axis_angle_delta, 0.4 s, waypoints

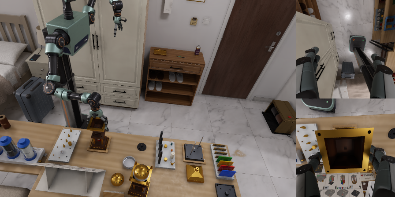R 457 -487 256, 1 0 -100, 98 18 0, 115, tips 0 -67 146, 12 65 147, -12 65 147. L 314 325 581, 0 0 -100, 0 -100 0, 126, tips 0 75 145, 12 -74 147, -12 -74 147. Base. Camera 938 -1327 1377, -12 73 -67, 97 24 9

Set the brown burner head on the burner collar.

right position: 0.0 0.0 -1.6; gripper: 10.0; thumb: 0.0 1.8 0.3; index: 0.0 -1.6 0.3; middle: 0.0 -1.2 0.2
base: 0.0 0.0 0.0
